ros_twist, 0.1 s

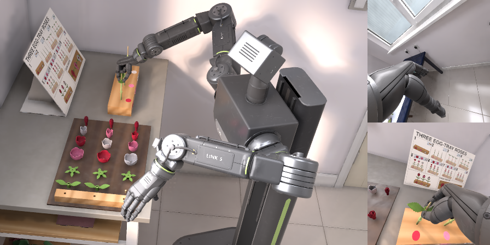R 361 -555 151, 23 26 -94, 75 -67 0, 3, tips 13 28 104, 13 49 106, 6 38 53, -8 36 47, -18 35 43. L 484 272 353, 0 0 -100, -94 -34 0, 81, tips 13 10 103, 18 -89 104, 3 -90 105, -11 -90 102, -24 -88 86. Base. Camera 726 1116 1402, -28 -71 -65, -95 29 10

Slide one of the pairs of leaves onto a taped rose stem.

right_twist: {linear: {x: -0.003, y: 0.000, z: -0.006}, angular: {x: 0.00, y: 0.00, z: 0.00}}
right_gripper: {position: 0.000}
right_thumb: {thumb_x: 0.000, thumb_y: 0.000, thumb_z: 0.000}
right_index: {index_x: 0.000, index_y: 0.000, index_z: 0.000}
right_middle: {middle_x: 0.000, middle_y: 0.000, middle_z: 0.000}
right_ring: {ring_x: 0.000, ring_y: 0.000, ring_z: 0.000}
right_little: {little_x: 0.000, little_y: 0.000, little_z: 0.000}
left_twist: {linear: {x: 0.000, y: 0.000, z: 0.000}, angular: {x: 0.00, y: 0.00, z: 0.00}}
left_gripper: {position: 0.081}
left_thumb: {thumb_x: 0.000, thumb_y: 0.000, thumb_z: 0.000}
left_index: {index_x: 0.000, index_y: 0.000, index_z: 0.000}
left_middle: {middle_x: 0.000, middle_y: 0.000, middle_z: 0.000}
left_ring: {ring_x: 0.000, ring_y: 0.000, ring_z: 0.000}
left_little: {little_x: 0.000, little_y: 0.000, little_z: 0.000}
cmd_vel: {linear: {x: 0.000, y: 0.000}, angular: {z: 0.00}}
